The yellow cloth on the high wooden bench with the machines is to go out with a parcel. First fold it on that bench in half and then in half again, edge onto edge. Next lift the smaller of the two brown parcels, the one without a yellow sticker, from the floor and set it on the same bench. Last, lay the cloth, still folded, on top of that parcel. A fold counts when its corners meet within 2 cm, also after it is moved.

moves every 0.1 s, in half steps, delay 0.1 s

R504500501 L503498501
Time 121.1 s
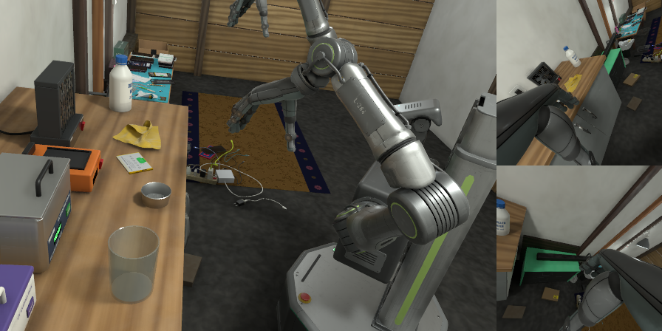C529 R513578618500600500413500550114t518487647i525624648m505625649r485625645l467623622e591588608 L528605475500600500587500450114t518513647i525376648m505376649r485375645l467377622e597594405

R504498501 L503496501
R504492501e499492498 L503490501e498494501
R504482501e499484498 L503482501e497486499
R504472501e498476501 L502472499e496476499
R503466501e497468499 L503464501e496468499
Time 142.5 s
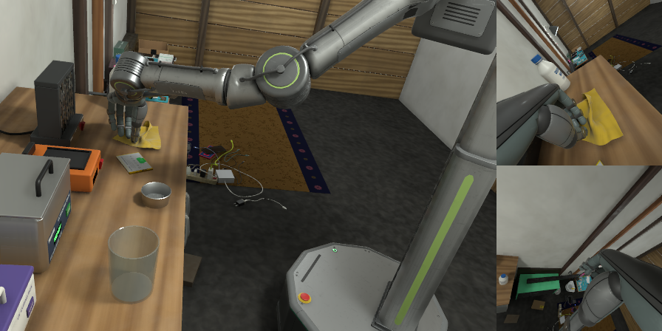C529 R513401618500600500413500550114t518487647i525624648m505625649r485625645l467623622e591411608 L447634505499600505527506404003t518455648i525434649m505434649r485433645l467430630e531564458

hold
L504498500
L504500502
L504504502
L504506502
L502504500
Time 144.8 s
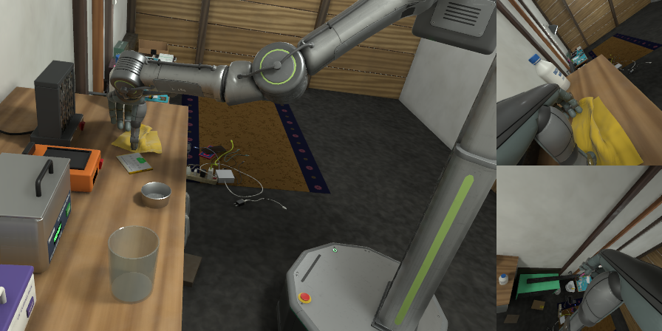C529 R513401618500600500413500550114t518487647i525624648m505625649r485625645l467623622e591411607 L446635509499600505527505404083t517502645i525402649m505401649r485400645l468400630e529563462

L504504506t502511499i500489500m500489500r500489500l500492498
L504502508i500491500m500491500r500491500l500492497
L504502508t501502501
R508500500 L504504508t501498502
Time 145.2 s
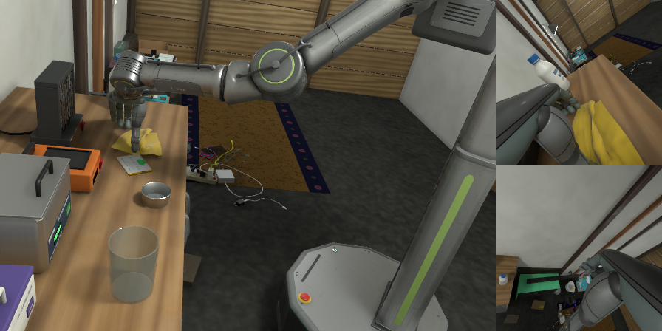C529 R513401618500600500413500550114t518487647i525624648m505625649r485625645l467623622e591411608 L446636510499600505527505404109t518515644i525388650m505388649r485387645l468389628e529563463

L504504508t501494502
L504504508t500485504i500502500m500501500r500503500l500502501
L502504510t500478504i500505501m500503500r500506500l500504502
L502504510t500471504i500509501m500505500
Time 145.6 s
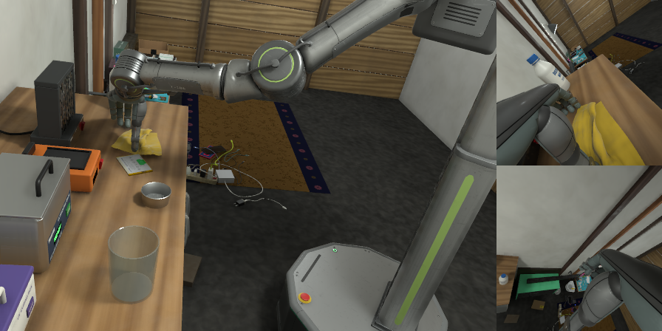C529 R513400618500600500413500550114t518487647i525624648m505625649r485625645l467623622e592411607 L445636511499600504527504404106t518512646i525388650m505388649r485388645l467387627e528563464

L502506512t500473503
L504508510t501481502m500503500l500501501
L506508510t501490500i500500499r500502500l500502501
L506506510t501507499i500491499m500495500r500494500l500496498
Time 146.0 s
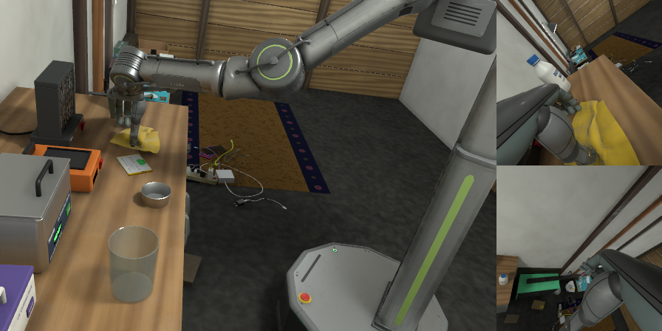C529 R513401618500600500413500550114t518487647i525624648m505625649r485625645l467623622e592411607 L445635513499600503527503404082t517495649i525396650m505393649r485392645l467390629e527563466

L506504510t502509499
L504504510t502509499
L504504506t503506499
L506504506t503504499l500501501
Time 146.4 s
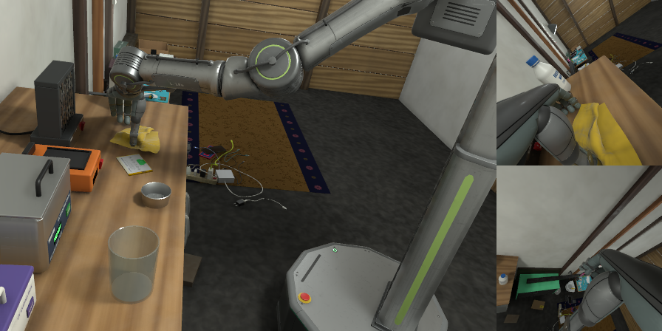C529 R513401618500600500413500550114t518487647i525624648m505625649r485625645l467623622e592411607 L444635515499600504527504404097t516503648i525387650m505388649r485386645l467386627e527563467

L506502506
L506502506t503500500l499500500
L504504508
L504504510t504498501
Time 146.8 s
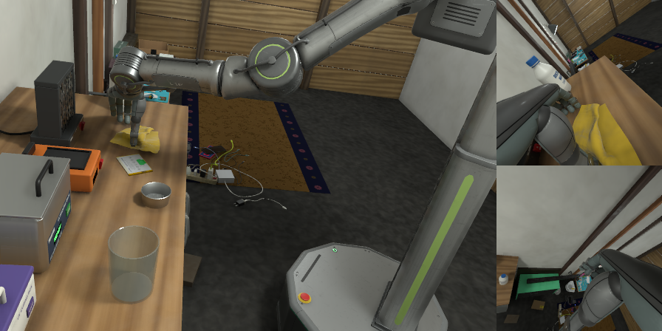C529 R513400618500600500413500550114t518487647i525624648m505625649r485625645l467623622e592410607 L444635515499600504527504404100t517506647i525387649m505388649r485386645l467387627e527563467

L504504510t504496501l500499500
Lt503495501l501500500
Lt503493502
R506502500 L506504502t502492502
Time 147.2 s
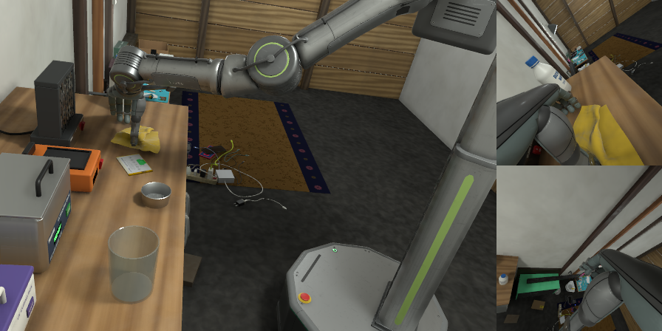C529 R513401618500600500413500550114t518487647i525624648m505625649r485625645l467623622e592411607 L444635516499600504527504404102t518507647i525387649m505388649r485386645l467386627e526562469

Lt502491502l500499500
Lt502490502
Lt502490501
Lt501489501
hold
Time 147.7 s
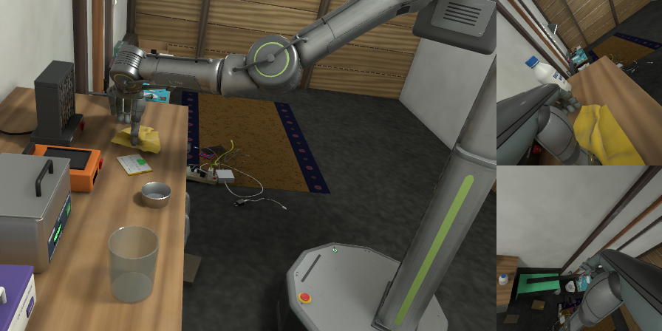C529 R513401618500600500413500550114t518487647i525624648m505625649r485625645l467623622e592411607 L444635516499600504527504404099t519505648i525387649m505388649r485386645l468386627e526562469

Lt501491501
Lt501491501
Lt500492501
L506498502
L508488502
L506472502
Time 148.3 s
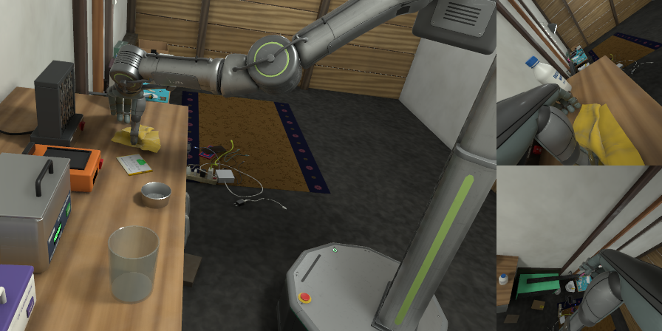C529 R513401618500600500413500550114t518487647i525624648m505625649r485625645l467623622e592411607 L444635516499600503527504404095t519500648i525387649m505388649r485386645l468386627e526562469

L506456500t500497500
L504456500t499504500
L506470500t499507499
hold
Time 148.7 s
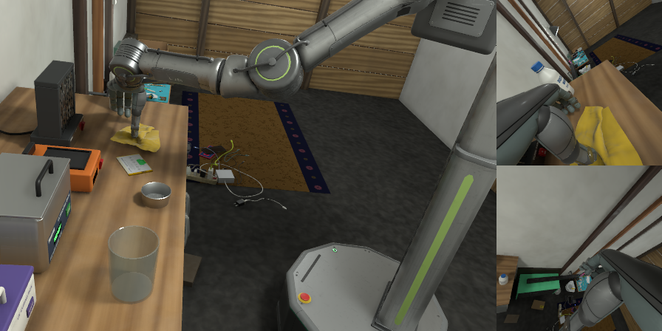C529 R512401618500600500413500550114t518487647i525624648m505625649r485625645l467623622e592411607 L444630517499600505527505404090t519495649i525387649m505388649r485386645l468386627e528563465

hold
hold
L504494494500492500500t500498500i500501500m500502500r500501500l499502501
L506490488500482500500t500494500i500504500m500505500r500505500l500505502
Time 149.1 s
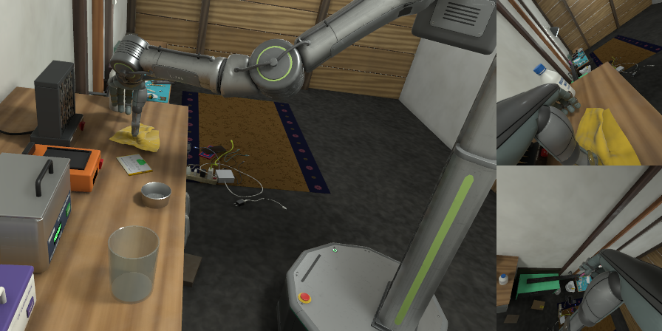C529 R513401618500600500413500550114t518487647i525624648m505625649r485625645l467623622e592411607 L444629517499600505527505404096t518501648i525387649m505388649r485386645l468386627e528563465

L511484480498470500500t500491500i500508500m500508500r500508500l500508503
L513480476498462500500t500489500i500510500m500510500r500510500l500510502
L513480474498456498500t500489500i500511500m500511500r500510500l500511501
L513480472498456498500t500489500i500510500m500511500r500511500l500510500
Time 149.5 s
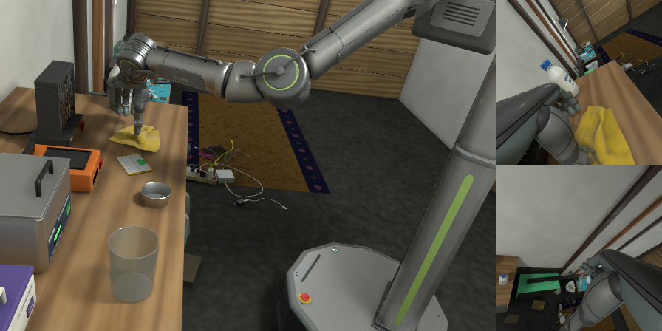C529 R513401618500600500413500550114t518487647i525624648m505625649r485625645l467623622e592411607 L445627514498600504541504409079t518492648i525395649m505396649r485394645l468395630e532566459

L513478474500456498500t500490500i500510500m500511500r500511500l500504499
L511478472498454500500t500497500i500504500m500505500r500505500l500503500
L511478472498454500500t500498500i500505500m500504500r500505500l499503500
L513478472498454500500t500502500i500501500m500501500
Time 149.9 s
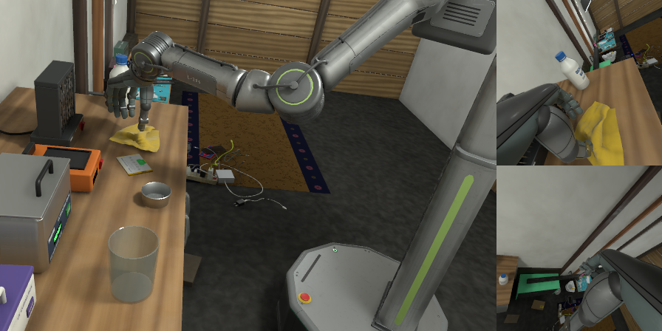C529 R513401618500600500413500550114t518487647i525624648m505625649r485625645l467623622e592411607 L447624509499600503563503423055t518481648i525407650m505409649r485407645l468404630e539570452

L513478472498456498500t500493499i500505499m500503499l500502500
L513478474498456498500t500499500i500502500m500501500
L513480474498456498500t500498500i500502500m500501500
L511480476498456498500i500499500m500499500
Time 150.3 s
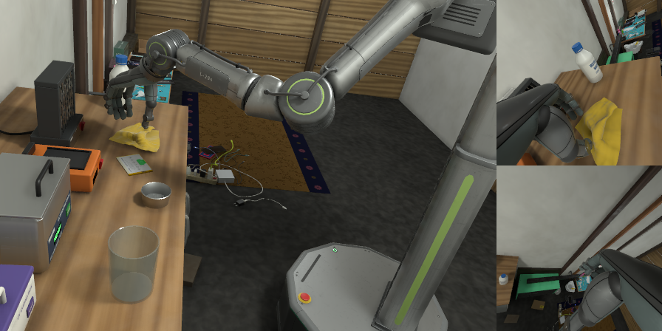C529 R513401618500600500413500550114t518487647i525624648m505625649r485625645l467623622e592411607 L448621504499600502582502442049t518478648i525411649m505411649r485410645l467407630e544572448

L511484478498462498500
L509486482498470500500
L506490490498482500500
hold
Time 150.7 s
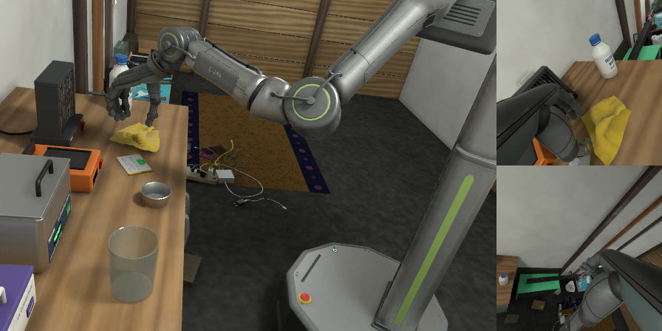C529 R513401618500600500413500550114t518487647i525624648m505625649r485625645l467623622e592411607 L450618500500600501593500463050t518479648i525410649m505410649r485410645l468407630e547573446

hold
hold
hold
L505506524t500497500i500503500m500503500r500504500l500503500
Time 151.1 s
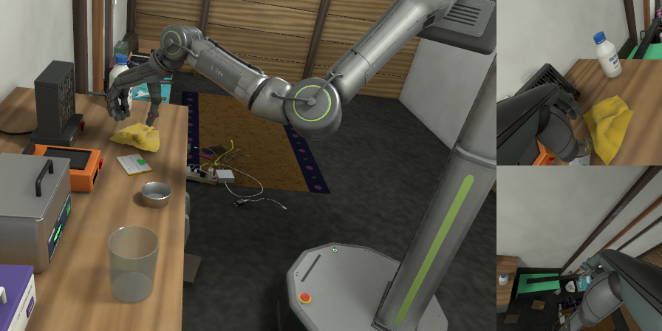C529 R513401618500600500413500550114t518487647i525624648m505625649r485625645l467623622e592411607 L450618500500600500594500466051t518479648i525410649m505410649r485410645l468407630e547573446

L507516550t500496500i500502500m500501500l500504500
L510528582t501484497i500508499m500504499
L509538600t500499500i500502500m500502500l500501500
L509552598t500495500i500503500m500502500
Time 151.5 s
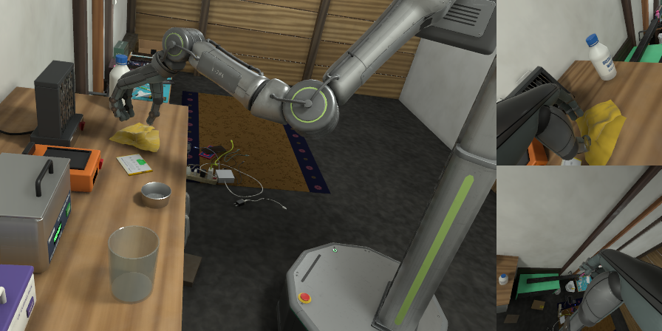C529 R513401618500600500413500550114t518487647i525624648m505625649r485625645l467623622e592411607 L450621508500600500594500466037t519469647i525415649m505413648r485413645l468411630e547576452

L510564584t501487497i500508498m500505499
L508564556500502500500t499503500i500499500m500501500
L507554534t499508501m500499501
L504534514
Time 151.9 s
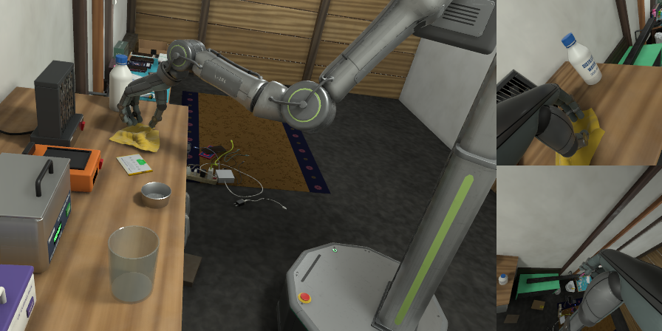C529 R513401618500600500413500550114t518487647i525624648m505625649r485625645l467623622e592411607 L451632522501600500594499466031t518466646i525418648m505416648r485414645l468411630e549581467

hold
hold
hold
hold
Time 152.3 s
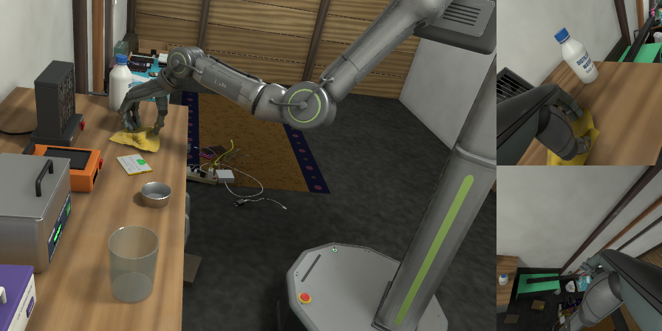C529 R513401618500600500413500550114t518487647i525624648m505625649r485625645l467623622e592411607 L452635523500600500594500465042t518474648i525414649m505414649r485414645l468411630e550582470

hold
L502500500
hold
L502502500
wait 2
Lt500502501i500498501m500497500r500498500l500498500
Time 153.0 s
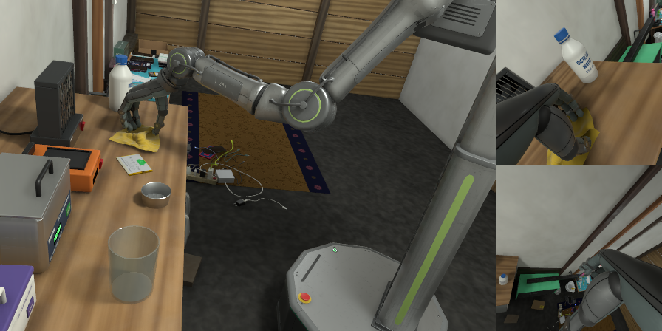C529 R513401618500600500413500550114t518487647i525624648m505625649r485625645l467623622e592411607 L451635523500600500594500465042t518474648i525414649m505415649r485414645l468411630e550582470

L504502502t500506501i500494501m500493500r500495500l500495500
Lt501511500i500490500m500488500r500491500l500492500
L506504504t501516500i500486500m500489500r500490500l500490500
Lt501519499i500484499m500490500r500489500
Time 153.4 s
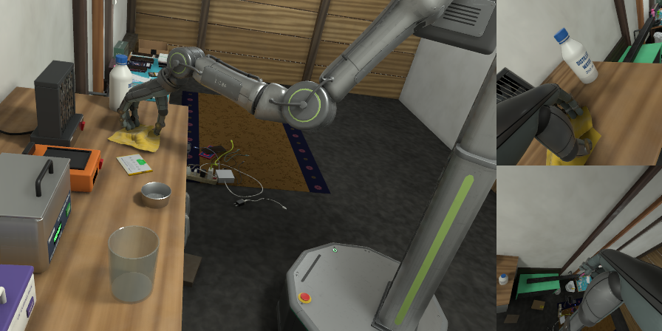C529 R513401618500600500413500550114t518487647i525624648m505625649r485625645l467623622e592411607 L451635523500600500594500465056t518481648i525407649m505405649r485407645l468404630e549582470

L506502504t501519499i500482499m500489500r500489500l500490499
Lt500519498i500482498m500485500r500489500l500490498
L504502504t500511499i500490500m500482500r500489500l500490497
L504502504t499502501i500498501m500483500l499493497
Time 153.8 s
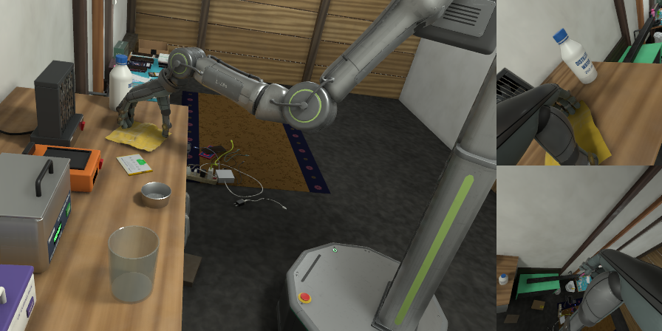C529 R513401618500600500413500550114t518487647i525624648m505625649r485625645l467623622e592411607 L452636523500600500594500465098t519505647i525385648m505392649r485392645l468391629e550582470

L506502506t499496501i500503501l500497499
Ll500498499
L506502506m500499500l500499500
Lm501501500
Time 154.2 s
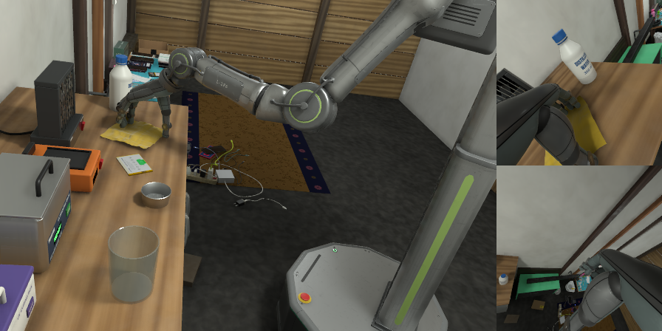C529 R513401618500600500413500550114t518487647i525624648m505625649r485625645l467623622e592411607 L452636524499600500594501465102t517502648i525387649m504379648r485387645l467386627e550582471

L506502506m501503500
L506502506m501505501
L506502506m500506501
L506504506m500506501
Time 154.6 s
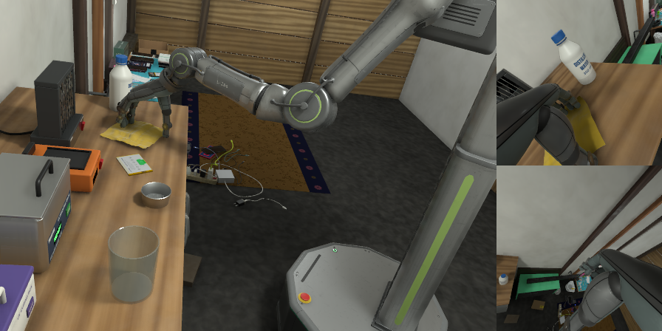C529 R513401618500600500413500550114t518487647i525624648m505625649r485625645l467623622e592411607 L452636525499600500594501465101t517502648i525387649m505381648r485387645l467385627e550583471

Lm500507501
L506504504m501507501
L506504504
L506504504m501506501
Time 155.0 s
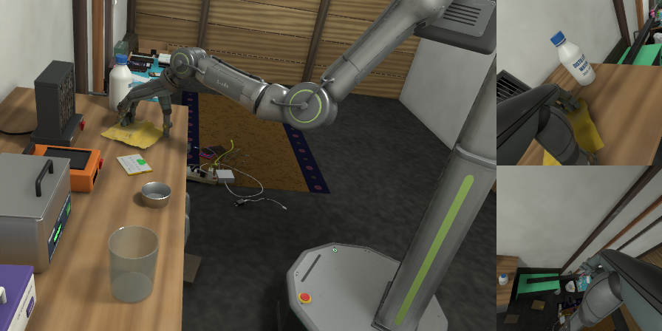C529 R513401618500600500413500550114t518487647i525624648m505625649r485625645l467623622e592411607 L452636526499600500594501465098t517502648i525387649m505385649r485387645l467385627e551583472

hold
hold
L506504500m500503501
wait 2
L506494500
L506486500
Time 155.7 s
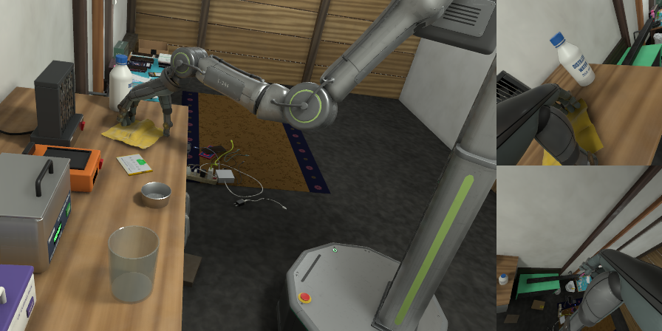C529 R513401618500600500413500550114t518487647i525624648m505625649r485625645l467623622e592411607 L452636526499600500594501465097t517502648i525387649m505388649r485387645l467385627e551583472

hold
L502488500m500499500
Lm500497499
hold
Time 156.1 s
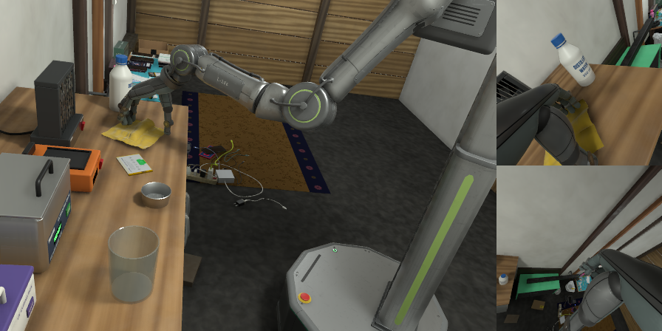C529 R513401618500600500413500550114t518487647i525624648m505625649r485625645l467623622e592411607 L453634526500600500594500465096t517502648i525387649m505389650r485387645l467385627e550583472

hold
hold
L500472496t501495500i500504500m500504500r500502500l500503501
L496448486500500502500t501491500i500508500m500508500r500506500l500506502
L489428462t500489500i500511500m500510500r500509500l500508503
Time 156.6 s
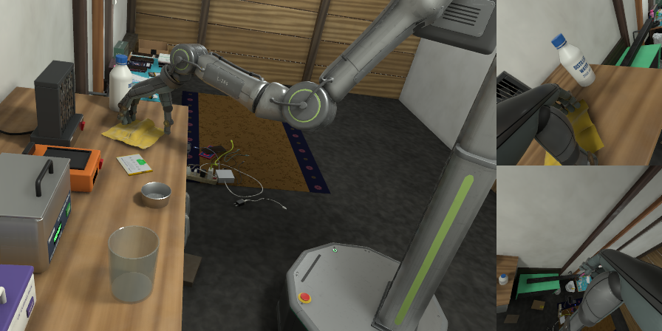C529 R513401618500600500413500550114t518487647i525624648m505625649r485625645l467623622e592411607 L453633526500600500594500465095t517501648i525388649m505388649r485387645l467386627e550582472

L486426436500498502500t500489500i500511500m500511500r500510500l500508502
L479434411t500489500i500511500m500511500r500510500l500509501
L477448403t500495500i500506500m500505500r500511500
L479460411500500498500t500496500i500505500m500505500r500505500l500505500
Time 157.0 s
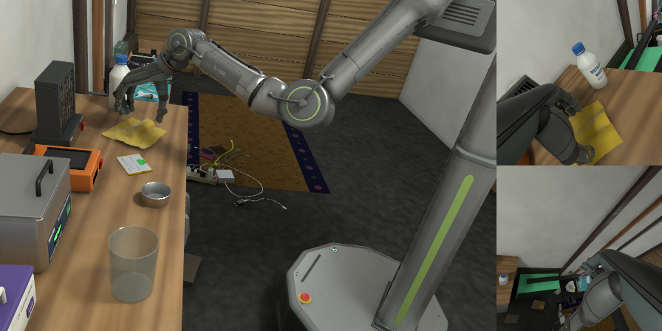C529 R513401618500600500413500550114t518487647i525624648m505625649r485625645l467623622e592411607 L450622517499600500594501466068t518487648i525402649m505402649r485399645l468397630e547579462

L484470428t500497500i500503500r500504500l500505500
L491480456t500496500m500503500
Lt500493500i500504500
Lt500500501i500501500
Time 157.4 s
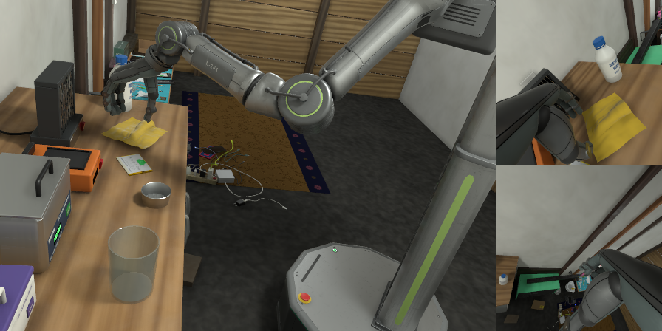C529 R513401618500600500413500550114t518487647i525624648m505625649r485625645l467623622e592411607 L446617503500600500594500466058t518483648i525407649m505406649r485406645l468404630e544573450

Lt500496500i500502500m500502500
Lt500502500i500499500m500501500
hold
L502504508t500501500r500501500l500501500
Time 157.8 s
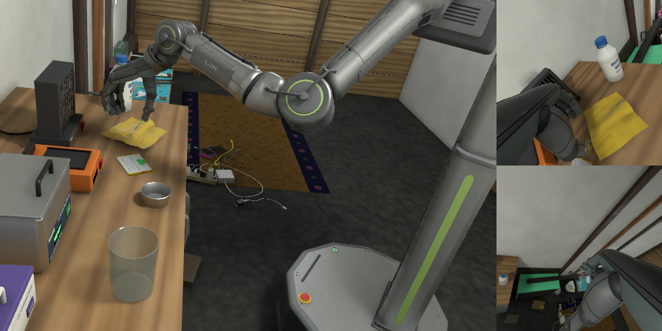C529 R513401618500600500413500550114t518487647i525624648m505625649r485625645l467623622e592411608 L446616503500600500594500466053t518480648i525408649m505408649r485407645l468404630e544573450

L503516524
L503534546498498500500
L504550562
L504562566
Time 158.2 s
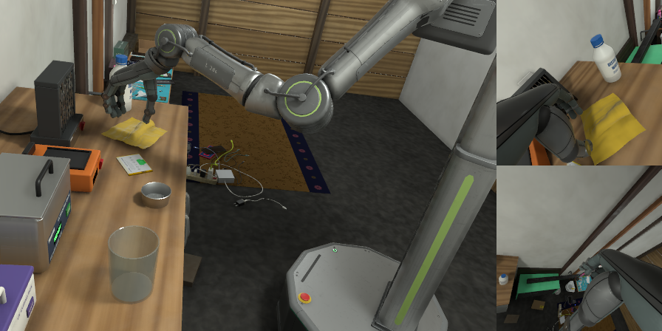C529 R513401618500600500413500550114t518487647i525624648m505625649r485625645l467623622e592411607 L446620507500600500594500467054t518480648i525408649m505408649r485407645l468405630e544574454

L502568558
L503564542
L503554526
L504538514
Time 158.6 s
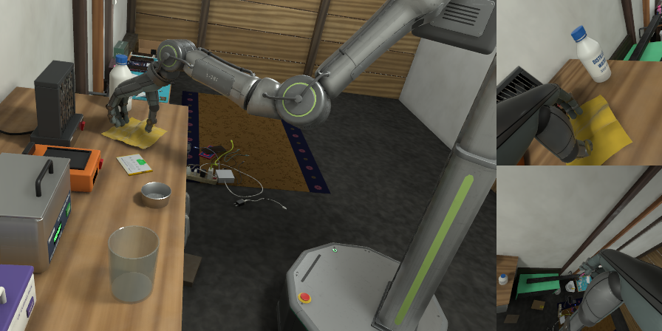C529 R513401618500600500413500550114t518487647i525624648m505625649r485625645l467623622e592411607 L446632516501600499594499467054t518480648i525408649m505408649r485407645l468405630e545578465

hold
hold
hold
hold
L504500500i500501500
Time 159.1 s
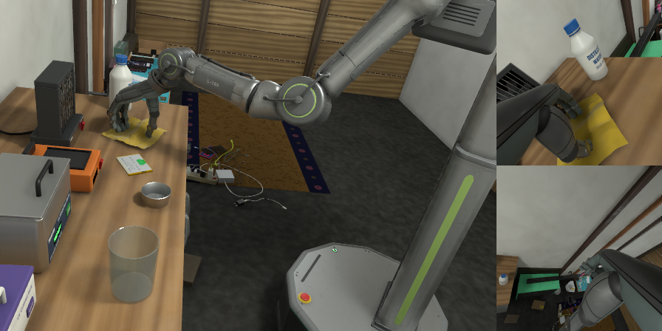C529 R513401618500600500413500550114t518487647i525624648m505625649r485625645l467623622e592411607 L446635518500600499594500467054t518480648i525408649m505408649r485407645l468405630e546579468

L504502500
hold
L502504500
hold
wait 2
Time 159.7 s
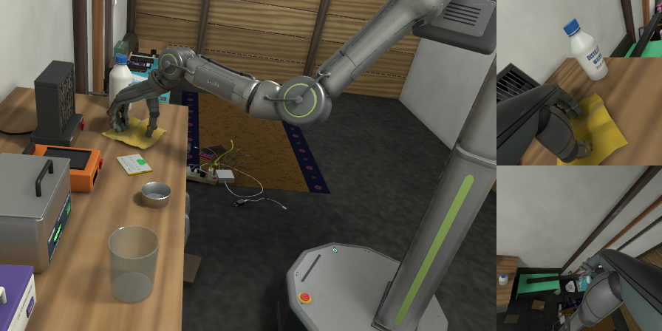C529 R513401618500600500413500550114t518487647i525624648m505625649r485625645l467623622e592411607 L446635518500600499594500467054t518481648i525409649m505408649r485407645l468405630e546579468

Lt500497500i500503500m500503500r500504499l500504500
Lt500495500i500504500m500504500r500506499l500505500
Li500504500m500504500l500505500
L504504498t500495500i500504500m500504500r500505500l500505500
Lt500495500i500504500m500504500r500504500l500505500
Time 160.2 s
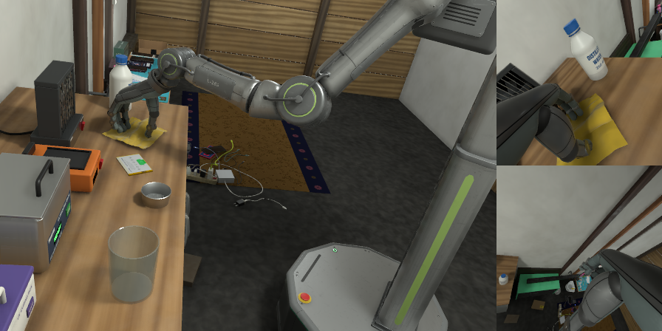C529 R513401618500600500413500550114t518487647i525624648m505625649r485625645l467623622e592411607 L446635518500600499594500467049t518479648i525412649m505412649r485413644l468411630e546579468

Lt500495500i500504500m500504500r500504500l500505500
Lt500494500i500504500m500504500r500504500l500505500
Li500504500m500504500r500504500l500505500
Lt500493499i500504500m500504500r500504500l500505500
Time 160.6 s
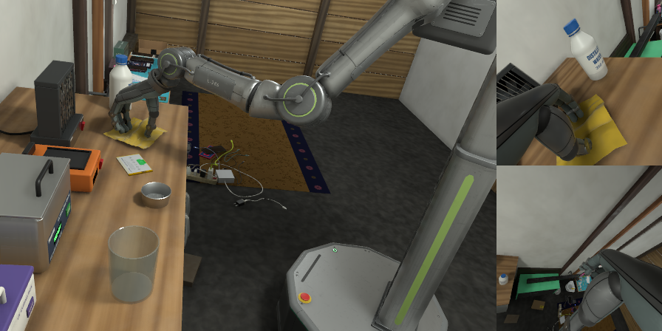C529 R513401618500600500413500550114t518487647i525624648m505625649r485625645l467623622e592411607 L446635518500600499594500467042t518477648i525416649m505417649r485418644l468417630e546579468

Lt500493499i500504500m500504500r500504500l500505500
Li500504500m500504500r500504500l500505500
Lt500495500i500504500m500504500r500504500l500505500
Li500504500m500504500r500504500l500505500
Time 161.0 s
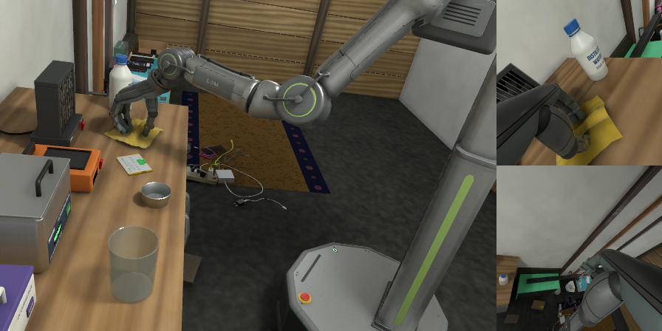C529 R513401618500600500413500550114t518487647i525624648m505625649r485625645l467623622e592411607 L446635518500600500594500467031t518471648i525420649m505423649r485423644l468424630e546579468

Lt500496500i500504500m500504500r500504500l500505500
Lt500495500i500504500m500504500r500504500l500505500
Lt500495500i500504500m500504500r500504500l500505500
Lt500494500i500504500m500504500r500504500l500505500
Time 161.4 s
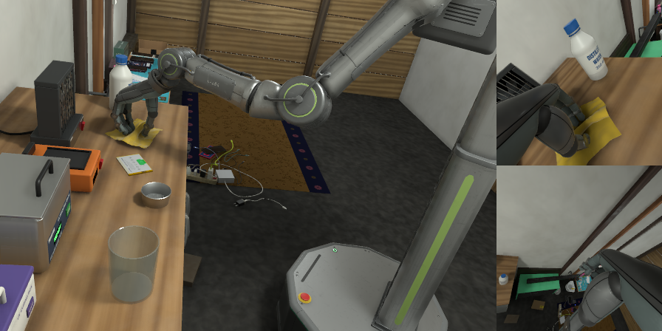C529 R513401618500600500413500550114t518487647i525624648m505625649r485625645l467623622e592411607 L446635518500600499594500467024t518469648i525425649m505428649r485428644l468430630e546579468

Lt500493500i500504500m500504500r500504500l500505500
Lt500492499i500504500m500504500r500504500l500505500
Lt500491499i500504500m500505500r500504500l500505500
L502504500t500491499i500504500m500505500r500504500l500505500
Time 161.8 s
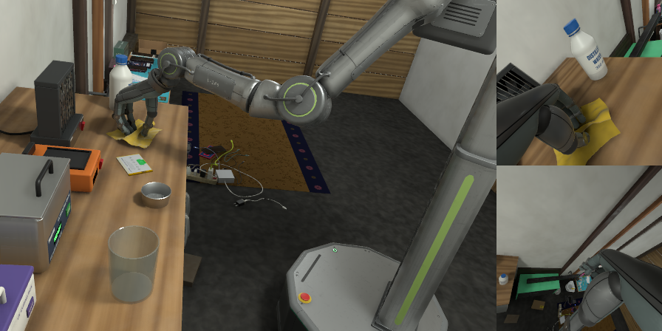C529 R513401618500600500413500550114t518487647i525624648m505625649r485625645l467623622e592411607 L446635518500600499594499467016t518466649i525430649m505433649r485434644l468436630e546579468

Li500505500m500505500r500504500
Lt500493500i500505500m500505500r500504500
Lt500493500i500505500m500505500r500504500
Lt501492499i500505500m500505500r500505500
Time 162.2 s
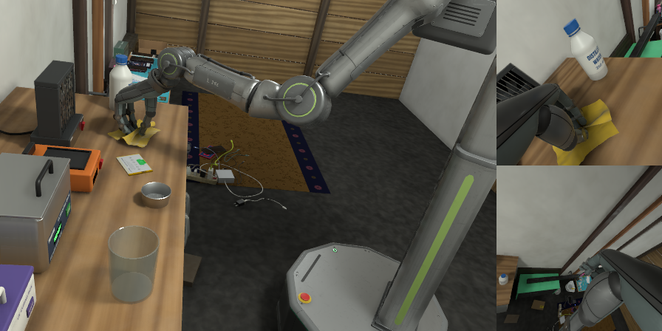C529 R513401618500600500413500550114t518487647i525624648m505625649r485625645l467623622e592411607 L446635518500600499594500467004t517460649i525436649m505439649r485439645l468440630e546579468

Lt501490499i500505500
Lt501491499i500506499
Lt500490499
Li500502499
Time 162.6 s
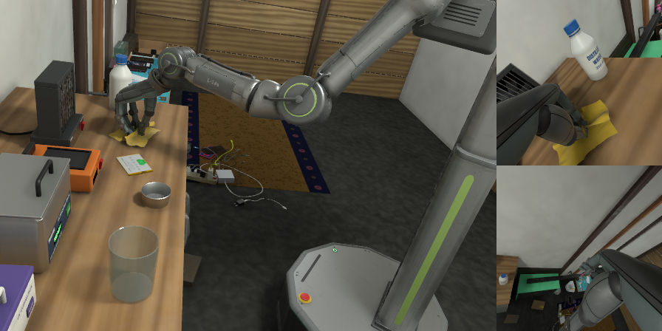C529 R513401618500600500413500550114t518487647i525624648m505625649r485625645l467623622e592411607 L446635518500600499594500467000t517457650i525440650m505441650r485443645l468440630e546579468

L502504498t502483495i500507498m500505498
Lt503472490i499512495m500507496
L502504498t504464485i498516493m501509495
hold
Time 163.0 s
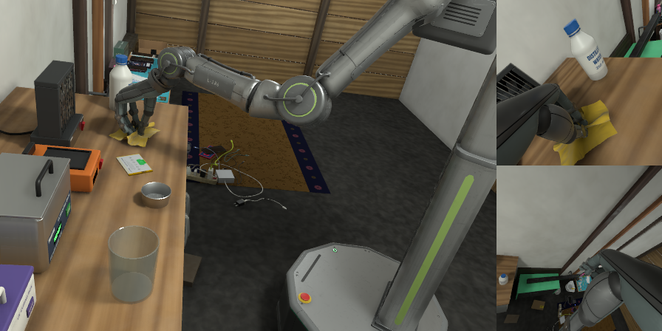C529 R513401618500600500413500550114t518487647i525624648m505625649r485625645l467623622e592411607 L446635518500600499594499467000t518455650i526439650m504443649r485443644l468440630e546579468

hold
hold
hold
L504476500
L508450500500498498500
